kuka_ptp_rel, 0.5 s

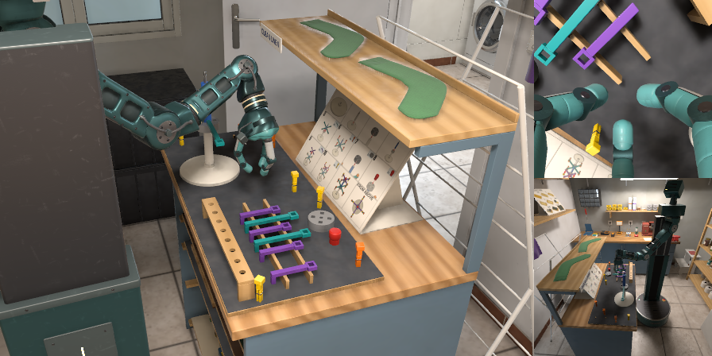R joints 67 40 72 -43 -111 -99, 204 -479 152, 0 1 -100, 97 26 0, 30, tips 0 -23 153, 20 11 153, -20 12 153. Torso joints 786. Base. Camera -940 -52 834, 80 -32 -51, -36 -93 1

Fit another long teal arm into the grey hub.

PTP_REL {A1 7.34, A2 -4.17, A3 -6.48, A4 2.04, A5 3.52, A6 13.21}
GRIP(29.3)
